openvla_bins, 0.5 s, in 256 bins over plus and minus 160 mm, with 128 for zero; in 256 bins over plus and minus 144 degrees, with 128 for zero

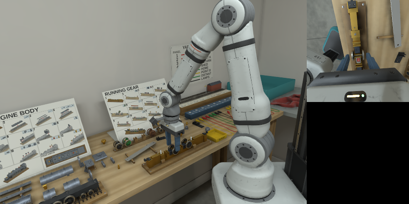R 88 194 884, 8 94 33, -53 -23 81, 52. Base. Camera 1403, -9 -94 -33

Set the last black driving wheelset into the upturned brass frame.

96 116 136 128 128 128 120 128 128 128
